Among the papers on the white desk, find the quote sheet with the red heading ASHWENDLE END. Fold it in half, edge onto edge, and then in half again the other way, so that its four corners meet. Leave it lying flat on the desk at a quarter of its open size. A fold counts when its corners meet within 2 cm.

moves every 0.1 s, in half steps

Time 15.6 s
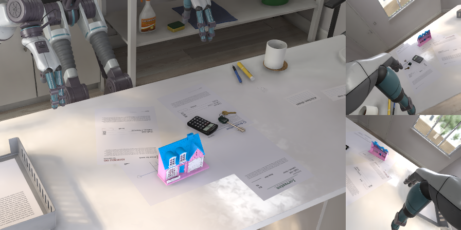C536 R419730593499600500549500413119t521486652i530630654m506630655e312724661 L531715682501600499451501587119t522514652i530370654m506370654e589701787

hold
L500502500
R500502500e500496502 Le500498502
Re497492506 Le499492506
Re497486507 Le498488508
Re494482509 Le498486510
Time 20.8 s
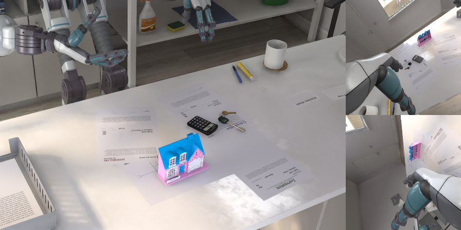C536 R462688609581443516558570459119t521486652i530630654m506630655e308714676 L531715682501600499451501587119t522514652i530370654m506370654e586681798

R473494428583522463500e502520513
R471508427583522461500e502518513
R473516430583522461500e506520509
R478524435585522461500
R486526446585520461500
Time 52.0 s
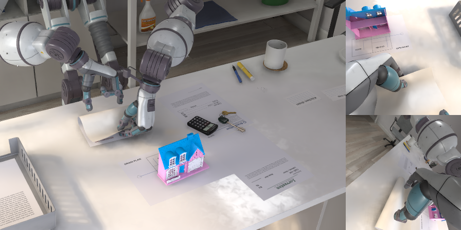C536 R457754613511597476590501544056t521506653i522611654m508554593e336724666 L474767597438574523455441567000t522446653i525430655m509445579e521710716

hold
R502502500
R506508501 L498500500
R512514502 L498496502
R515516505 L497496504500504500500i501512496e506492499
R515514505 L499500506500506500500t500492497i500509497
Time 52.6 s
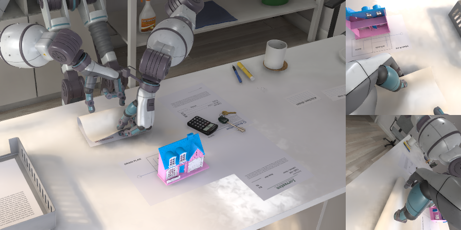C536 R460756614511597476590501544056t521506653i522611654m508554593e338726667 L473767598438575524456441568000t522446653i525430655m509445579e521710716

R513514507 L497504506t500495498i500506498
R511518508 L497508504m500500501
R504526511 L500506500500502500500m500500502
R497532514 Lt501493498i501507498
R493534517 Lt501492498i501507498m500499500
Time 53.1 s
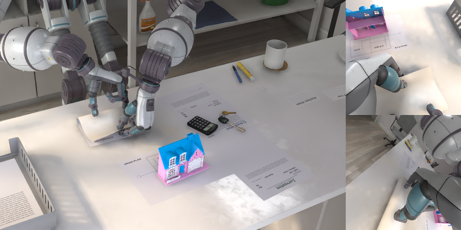C536 R461762616510597476590501544056t521506653i522611654m508554593e338728668 L473767598438575525457441569000t521447653i524430655m509445580e521710716

R490530518 Lt501491497i502509497m500500499
R492526519 Lt501490497i502510497
R493522517 Lt501489496i502511496m500500499
R494520511 Lt501488496
R495518507
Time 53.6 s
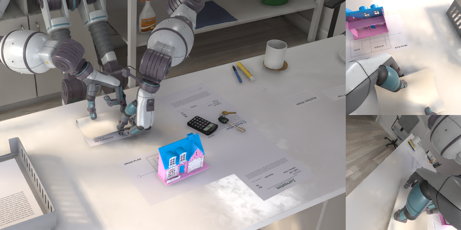C536 R459769621511596476590501544056t521506653i522611654m508554593e335731672 L473767599438575525457441569000t522447653i525430655m509444579e521710716

R500510502
hold
R500504500t501500500
Ri500500501
R500500500
R498486498 L500504500
R491472494
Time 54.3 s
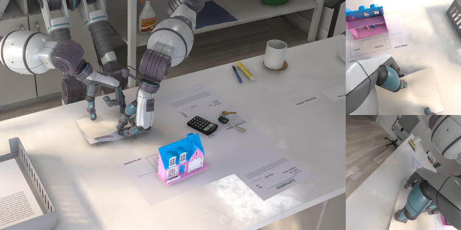C536 R459768621511597476590501544056t521506653i521611655m508554593e334731672 L473767599438575525457441569000t521447653i525431654m509444579e521710716

R472474488500498500500t501504500i500498500m500500499
R456486483t501509500i501492500m500500496
R458502484500498500500t500514500i501487500
R472512488t500497500i500502500m500500501 L500504500
R486520497
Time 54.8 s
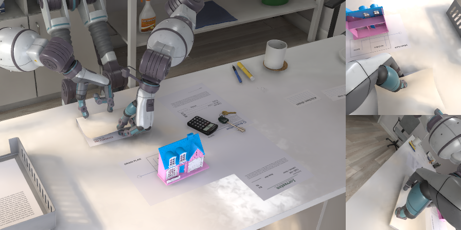C536 R450766618511596476589501545042t522515653i522601655m508554590e328727673 L473767599438575525457441569000t521447653i525431654m509444579e521710716

R494524501
R498522502
R500514502t500497500
R500498502t500499500
R502488500i500501499
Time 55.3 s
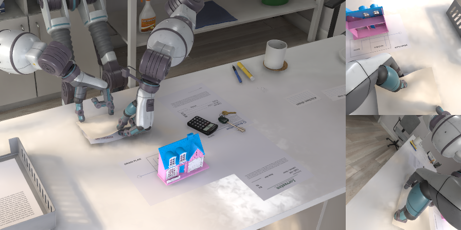C536 R449769619511596476589501545056t521506653i521610655m508554593e327728674 L473767599438575525457441569000t521447653i525431654m509444579e521710716

R512476502
R521474506
R529488510
R528504512
R517518507
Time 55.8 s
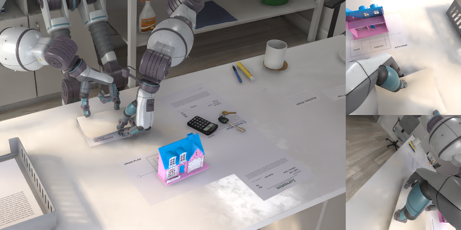C536 R455765621511597476589501545056t521506653i521610654m508554593e331729672 L473767599438575525457441569000t521447653i525431654m509444579e521710716

R506524503
R499524504
R499516504 L500504500
R500504502
R500492500
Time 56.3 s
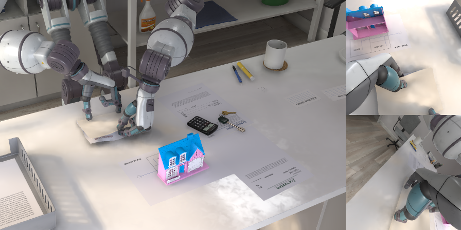C536 R455769622511596476589501545056t521506653i521610654m508555593e331730673 L473767599438575525457441569000t521447653i525431654m509444579e521710716

R506478501i501500501
R514470503
R527484509
R534500513
R523514508
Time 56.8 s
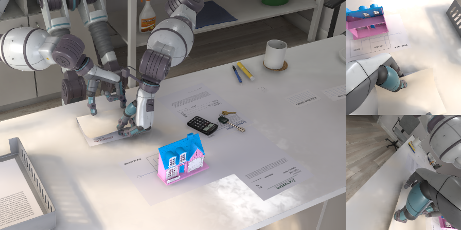C536 R460765623511596476589501545056t521506653i522610655m508555593e335730672 L473767599438575525457441569000t521447653i525431654m509444579e521710716

R507520503
R499524504
R499522504 L500504500
R500510502
R500500500
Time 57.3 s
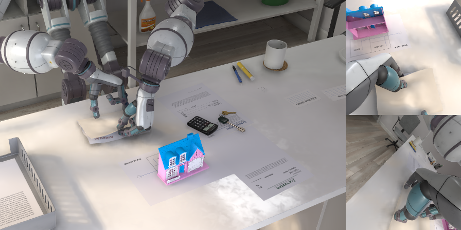C536 R461769624511596476589501545056t521506653i521610655m508555593e335732673 L473767599438575525457441569000t521447653i525431655m509444579e521710716

R502484500
R508472502
R525476507
R538494513
R528510512
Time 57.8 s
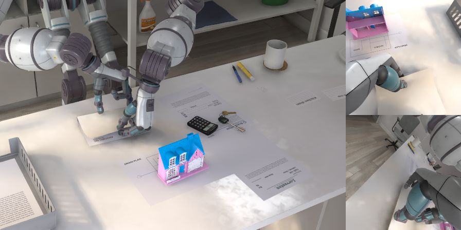C536 R466765626511596476589501545056t521506653i522610655m508555593e339732671 L473767598438575525457441569000t521447653i525431654m509444579e521710716

R509518506
R499524504
R497524504
R500516502
hold
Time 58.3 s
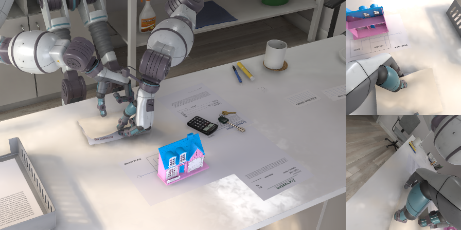C536 R467769627512596476589500545056t521505653i521610655m508555593e339734672 L473767599438575525457441569000t521447653i525431654m509444579e521710716

hold
R499490496t501497500i500504500
R499476494502500502500t501493500i500508499
R498474489504500503500t501489500i500511500
R498486487506500503500t500489500i500511500
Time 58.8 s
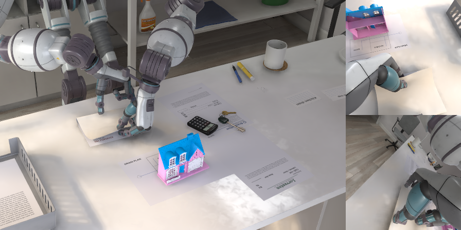C536 R466765626510597478589501545070t522497653i521620655m508555593e340732671 L473767599438575525457441569000t521447653i525431654m509444579e521710716

R497494483506500503500t500490499i500509499
R496496481507500503500t500491498i501507498
R496498481507500503500
R496500481506502503500t500496499i500505498
R496500481506502503500
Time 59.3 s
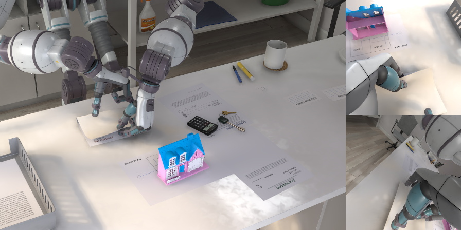C536 R465765622507598483590501544083t521486652i522625654m508555593e343730668 L473767599438575525457441569000t521447653i525431654m509444579e521710716

R496500481507500503500
R497504485506500503500
R498510489
R499516494502500500500
R501522496
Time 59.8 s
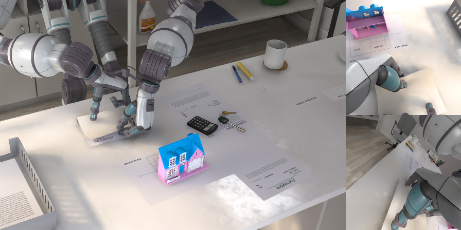C536 R464767619506599487590501545083t521486652i522624654m508555593e345730667 L473767598438575525457441569000t521447653i525431654m509444579e521710716

R500522500
R500516500
R500508500
hold
Ri500506498
Ri500507497
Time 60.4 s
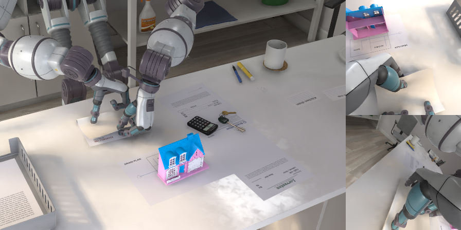C536 R464770619506599487590501544083t521486652i522624654m508555593e346731668 L473767599438575525457441569000t521447653i525431654m509444579e521710716

Ri500508497
Ri500508497
hold
R500504498i500507497
R500506498i500502499
Ri500501500
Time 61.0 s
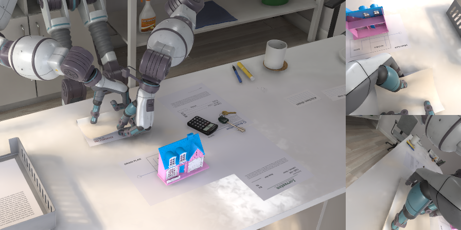C536 R465770619505599487590501544086t522486652i522629653m508555593e346731668 L473767599438575525457441569000t521447653i525431654m509444579e521710716

hold
hold
Rt500501500
hold
hold
